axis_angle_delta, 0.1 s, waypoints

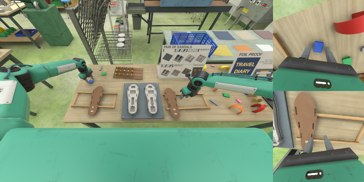R 461 -357 902, 0 1 -100, 30 -96 -1, 38. L 688 443 822, -1 0 -100, 90 -44 -1, 50. Base. Head 0 57. Camera 126 0 1501, 54 0 -84, 0 -100 0

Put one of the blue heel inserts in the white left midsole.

right position: 0.0 0.0 0.0; rotation: -0.03 -0.14 -0.99 0.5
left position: 0.0 -0.1 -0.4; rotation: 0.36 -0.30 -0.88 0.4
base: 0.0 0.0 0.0
head: -0.2 0.0
